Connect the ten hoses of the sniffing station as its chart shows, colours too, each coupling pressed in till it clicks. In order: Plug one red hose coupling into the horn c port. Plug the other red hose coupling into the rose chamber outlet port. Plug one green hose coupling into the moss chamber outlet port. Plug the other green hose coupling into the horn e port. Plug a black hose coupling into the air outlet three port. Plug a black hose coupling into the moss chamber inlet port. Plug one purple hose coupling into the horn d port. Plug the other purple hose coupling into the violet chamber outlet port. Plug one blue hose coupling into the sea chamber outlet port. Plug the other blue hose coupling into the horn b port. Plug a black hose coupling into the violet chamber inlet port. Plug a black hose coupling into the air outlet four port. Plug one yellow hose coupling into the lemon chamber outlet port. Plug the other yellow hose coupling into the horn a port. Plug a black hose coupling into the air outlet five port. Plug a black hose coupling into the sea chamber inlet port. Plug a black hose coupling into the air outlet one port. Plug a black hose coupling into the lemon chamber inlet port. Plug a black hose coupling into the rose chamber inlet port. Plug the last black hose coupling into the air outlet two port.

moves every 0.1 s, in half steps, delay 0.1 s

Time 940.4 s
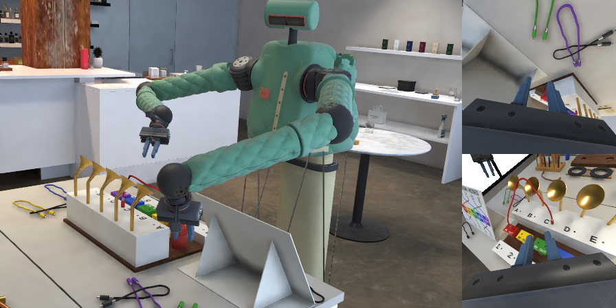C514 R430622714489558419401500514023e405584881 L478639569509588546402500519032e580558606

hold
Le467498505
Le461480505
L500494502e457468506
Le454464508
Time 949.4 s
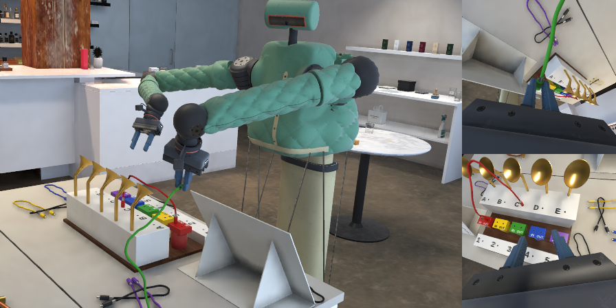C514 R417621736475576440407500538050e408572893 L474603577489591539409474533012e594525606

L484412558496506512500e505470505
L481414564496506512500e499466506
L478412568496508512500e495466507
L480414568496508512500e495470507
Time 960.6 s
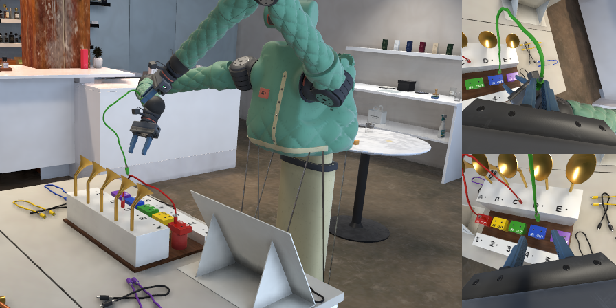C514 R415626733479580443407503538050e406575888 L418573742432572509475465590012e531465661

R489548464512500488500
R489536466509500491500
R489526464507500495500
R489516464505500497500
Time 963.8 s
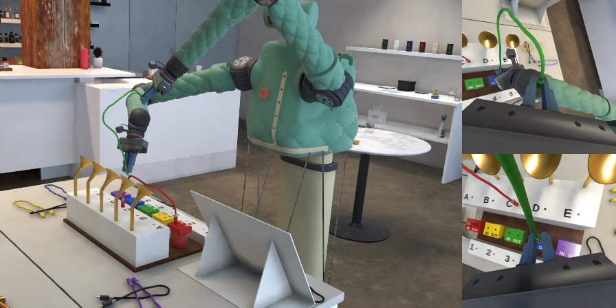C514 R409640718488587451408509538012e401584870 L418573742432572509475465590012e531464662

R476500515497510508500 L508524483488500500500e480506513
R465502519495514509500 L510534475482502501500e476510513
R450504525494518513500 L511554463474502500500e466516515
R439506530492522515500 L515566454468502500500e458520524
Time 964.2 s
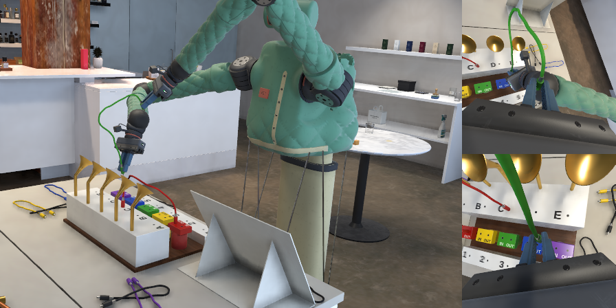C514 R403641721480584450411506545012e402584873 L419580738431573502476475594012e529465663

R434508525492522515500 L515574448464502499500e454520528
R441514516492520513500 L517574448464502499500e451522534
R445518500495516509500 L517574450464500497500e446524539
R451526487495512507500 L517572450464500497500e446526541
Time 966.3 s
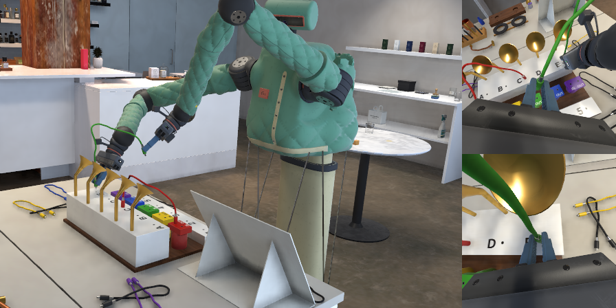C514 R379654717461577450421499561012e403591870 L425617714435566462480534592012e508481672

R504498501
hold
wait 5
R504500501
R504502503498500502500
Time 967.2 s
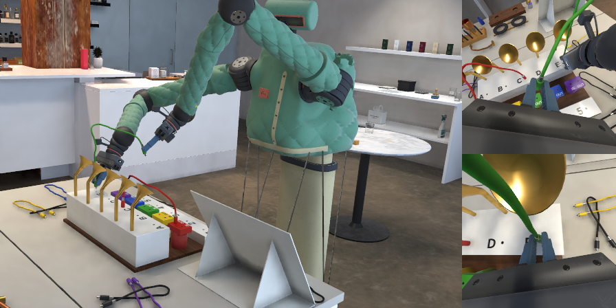C514 R379654717461577450421499561012e403591870 L425617714435566462480534592012e508481672

R504506503
R504506503498500502500
R504508501
R504508501
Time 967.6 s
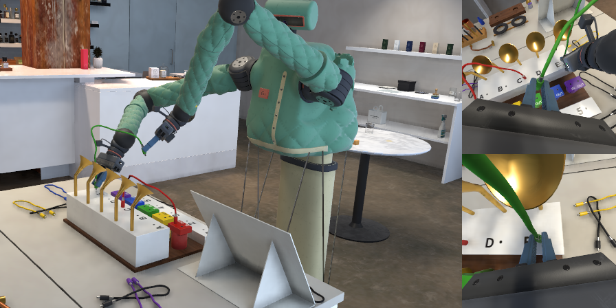C514 R379656718460576449421500561012e403592870 L425617714435566462480534592012e508481672

R502506500
R502506500
R502506500500500502500e497502490
R504508501
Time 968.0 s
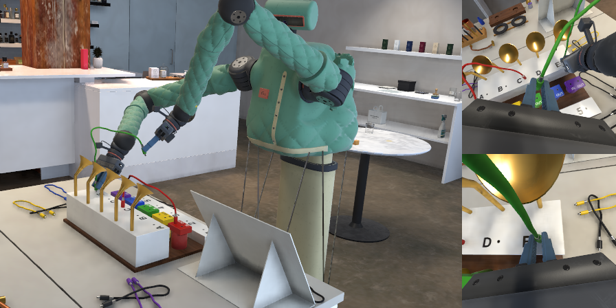C514 R379658718460576449421500561012e404593870 L425617714435566462480534592012e508481672

R502510500
R502514500
R502514500
R502516500
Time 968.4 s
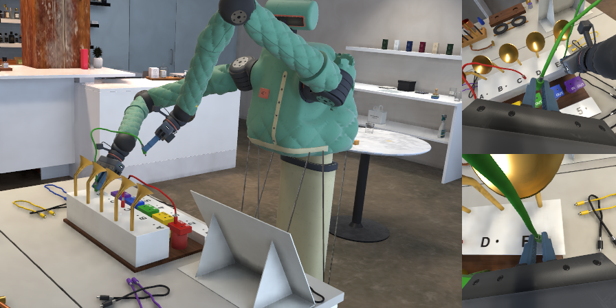C514 R379659718459575448421499561012e404593870 L426617714435566462480534592012e508481672

R502510500
R502500500
R502496500
R502494500
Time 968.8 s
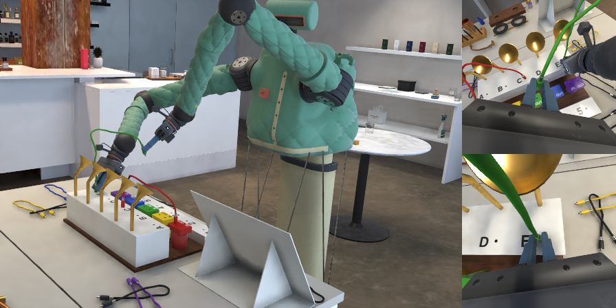C514 R379660718460576448421499561012e404593870 L425617714435566462480534592012e508481672

hold
R504496501
hold
hold
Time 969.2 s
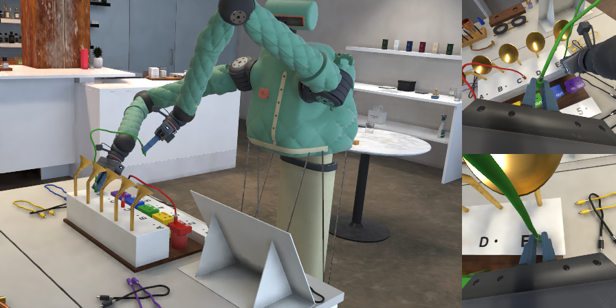C514 R379660718460576449421499561012e404593870 L425617714435566462480534592012e508481672

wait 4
R502496500500500500515
R504496501500500500511
R504494501
R506488503 L504500501502498502500
R507480505 L506504499502494502500
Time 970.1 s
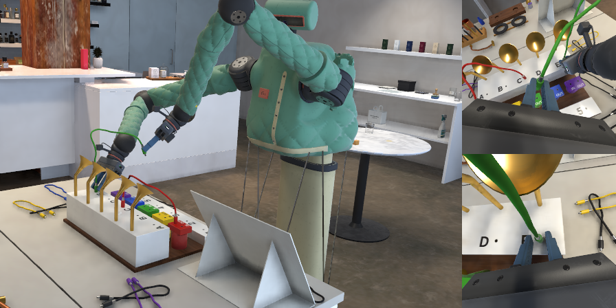C514 R379660718460576449421499561023e404593870 L425617714435566462480534592012e508481672

R511468510 L510512499503488506500
R514460514 L514518500503482508500
R517454521 L518524501504478513500
R521452525 L520528501506474515500
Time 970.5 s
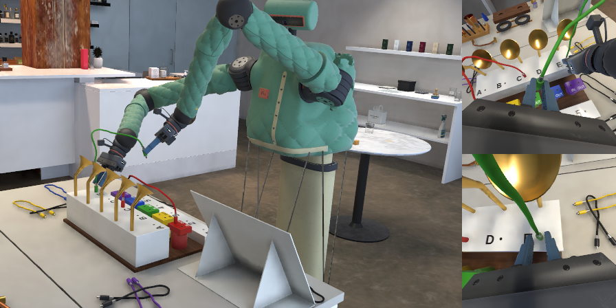C514 R381655720460576449421499561023e404591873 L427619714436565458472531591012e506485671

R528450534 L524534501508470517500
R533454541 L524536499505468519500
R539458556 L524538499505468521500
R539466568 L524536501505468521500
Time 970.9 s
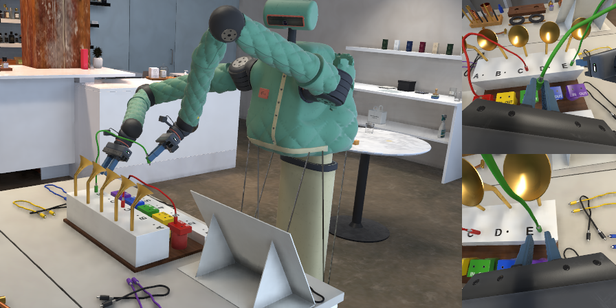C514 R385645727460576449421499561023e405585880 L431626714439560448451522584012e501496670

R538476576 L524536501507470521500
R534484577 L524536499505470521500
R529492571 L519536495503474521500
R522496562 L512536489503478519500
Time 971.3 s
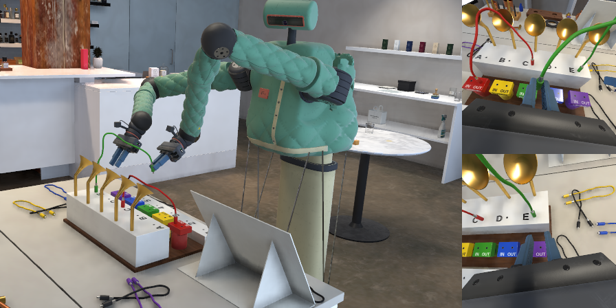C514 R393640742460576449421499561023e409577894 L435634714443553438431510572012e495510670

R516500543 L499538480504482515500
R511498526 L490540470503486510500
R507498511 L481540465
L479538463502498502500
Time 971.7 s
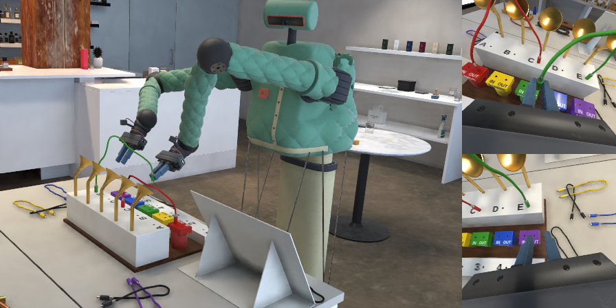C514 R396640751460576449421499561023e413572902 L435643710446549431421501562012e492521669

L480530469
L487522478
L492514487
L497508492
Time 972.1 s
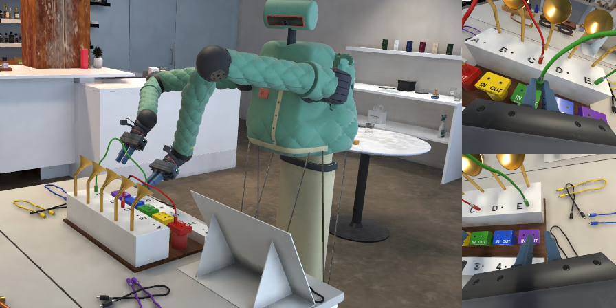C514 R396640752460576449421499561023e414572903 L430650704447549431421500561012e492526667

L499502496
hold
hold
L504498501
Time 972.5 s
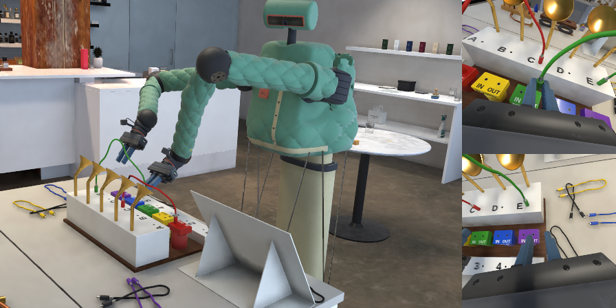C514 R396640752460576449421499561023e414572903 L429652702447549431421500561012e492527667

hold
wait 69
L502506500498500502500
L502516500495500503500
R502496500 L504530501495500505500e492556501
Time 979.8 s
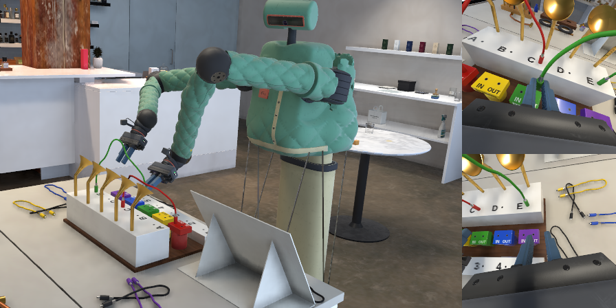C514 R396640752460576449421499561023e414572903 L429652702446548431421500561012e492528667

L502536500493500505500e497574490
L502534498493498505500e497568494
L502522498495500505500e493544507
L504510501
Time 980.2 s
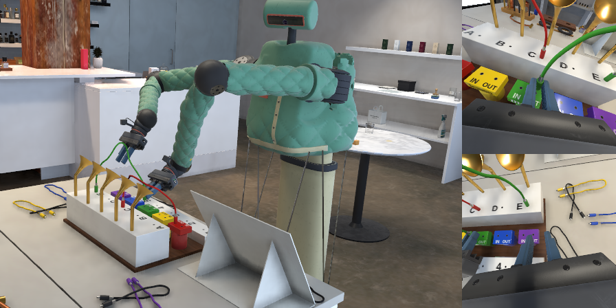C514 R395640752460576449421499561023e414571903 L429659702446544429421500561012e491539666

hold
hold
hold
hold
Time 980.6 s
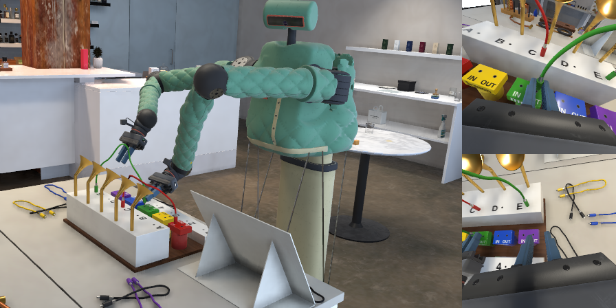C514 R396640752460576449421499561023e414572903 L429661703445542428421500561012e491541667

hold
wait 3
L502500498
L503504496
L504506499502498500500
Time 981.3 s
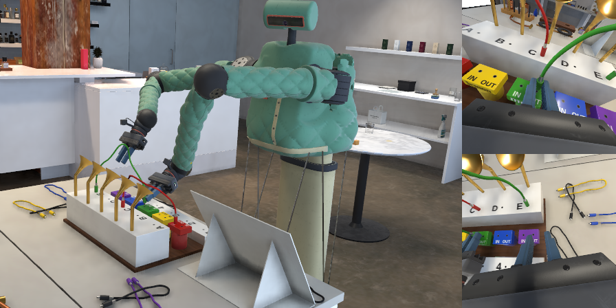C514 R396640752460576449421499561023e414572903 L429661702445542428421500561012e491541667

L504508501
L502508500500500500500
L502508500
L504510499
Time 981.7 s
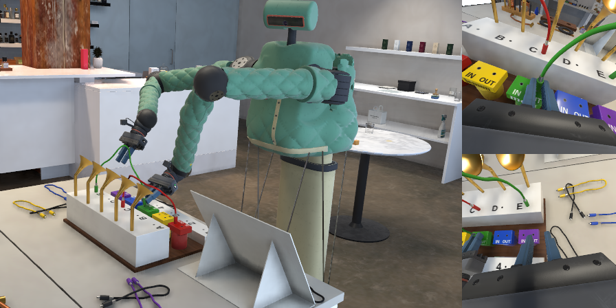C514 R396640752460576449421499561023e414572903 L429663702445543428420499561012e491543667

L504512499
L502512498
L503514496
L503508496
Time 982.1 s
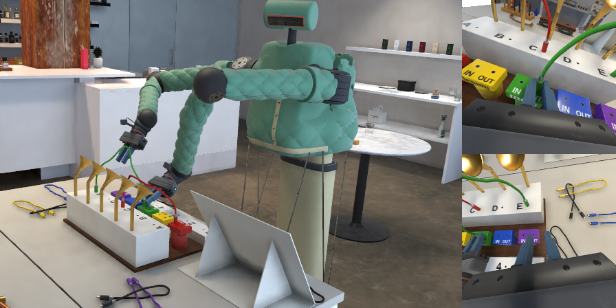C514 R396640752460576449421499561023e414572903 L429665702445542428421499561012e490544668

L504500499
L504496499
L504492499
hold
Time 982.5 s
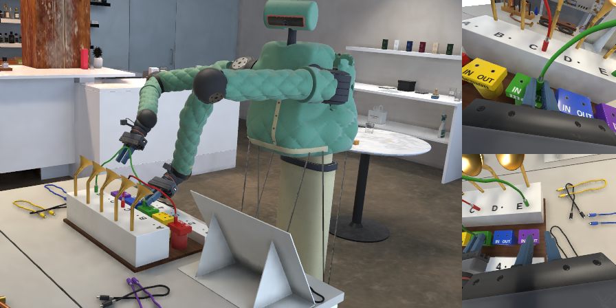C514 R395641752460576449421499561023e414572903 L429665702445542428421499561012e490544668

L504494499
hold
hold
hold
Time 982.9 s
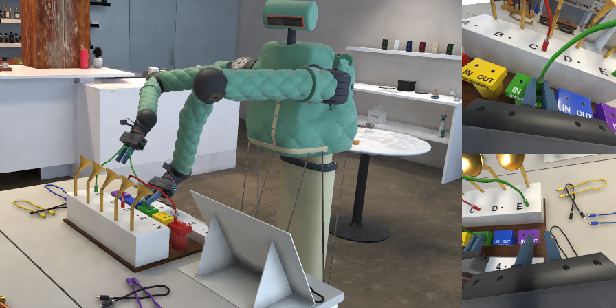C514 R396640752460576449421499561023e414572903 L429665702445543429421499561012e491544667

hold
L504494499500500500515
L504494499500500500511
L504490499
L506482501
L505474505
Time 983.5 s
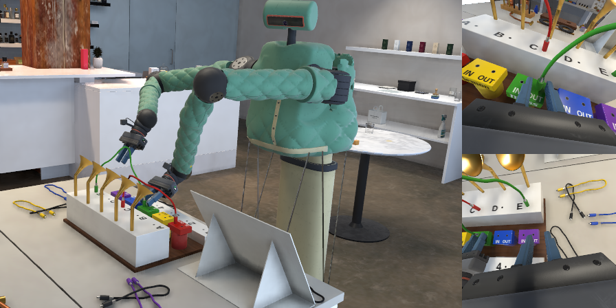C514 R396640752460576449421499561023e414572903 L429665702445543429421499561023e491544667

L507464509
L509452511
L512446512
R504496501 L514440514
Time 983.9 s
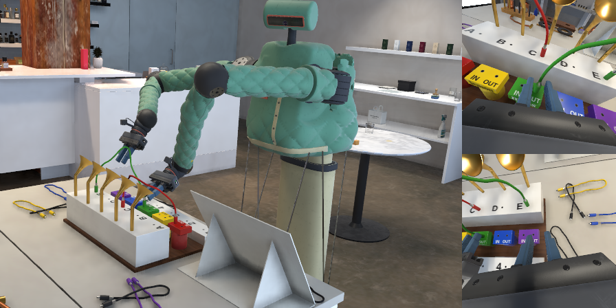C514 R396640752460576449421499561023e414572903 L430658704445543429421499561023e491539667

L517438521
L523440523
L528444530
L532448529502498502509
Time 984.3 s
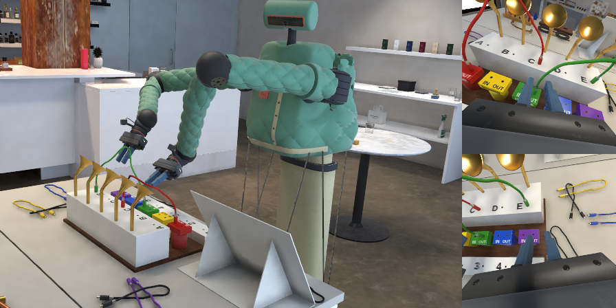C514 R396640752460576449421499561023e414572903 L433646708445543429421499561023e493530666

L537446521507494507500
L542446504512492512500
L545440480520488517500
L546438458526484520500
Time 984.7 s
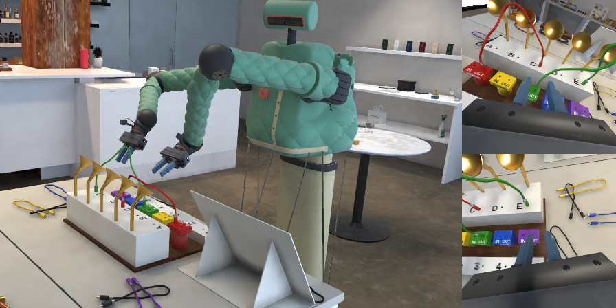C514 R396640752460576449421499561023e414572903 L440636712445544429419493558032e495524663

L543436437531480525500
L542436427533478527500
L541436425534476529500
L540436427535476527500
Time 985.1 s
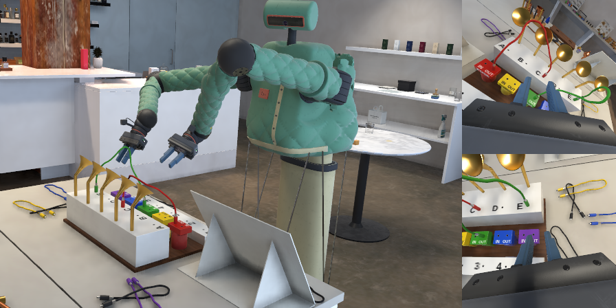C514 R396640752460576449421499561023e414572903 L449623701447550432416469543032e513518645

L539436425533476527500
L541434423535474527500
L541436423535474525500
L539440423533474525500
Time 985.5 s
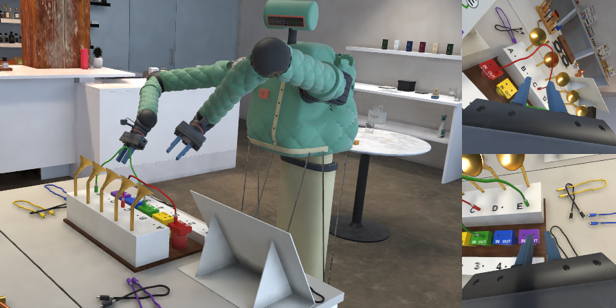C514 R396640752460576449421499561023e414572904 L456611685448556436418445518032e538516625

L529450423531474525500
L519464424531472523500
L503480418531472523500e590532464
L490496412531472523500e577540470
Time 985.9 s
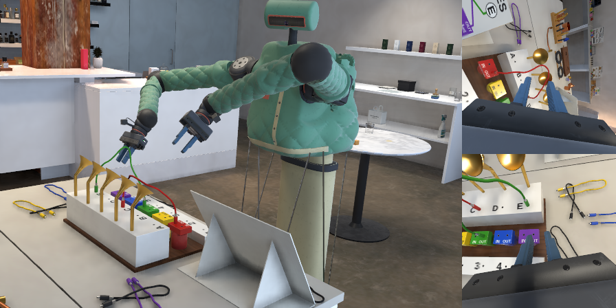C514 R396640752460576449421499561023e414572904 L462601669450562440428431488032e565519613

R502498500 L478510408531472523500e560546478
L471518405533470523500e549552483
L469520403531468521500
L469522403531468521500
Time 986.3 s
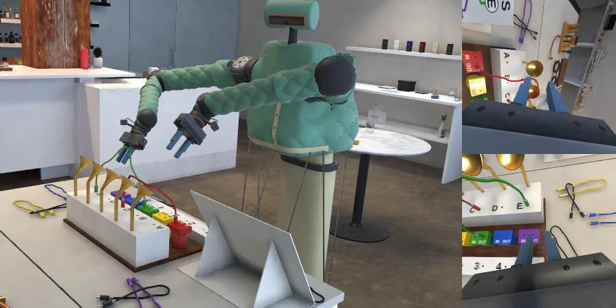C514 R396640752460576449421499561023e414571904 L458602651452568445445427458032e580527607

L469522405531468521500
L469520405531468521500e519542493
L469520403529466520500e506534497
L469520405529466520500
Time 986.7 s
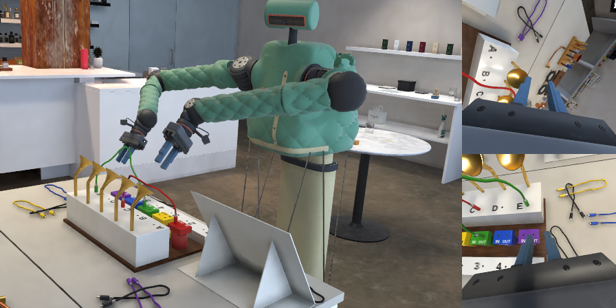C514 R396640752460576449421499561023e414571904 L451607631454574450468434432032e587536605

L467522405530464518500
L469520405530464516500
L471520407528466516500e482532501
L472520409526466516500
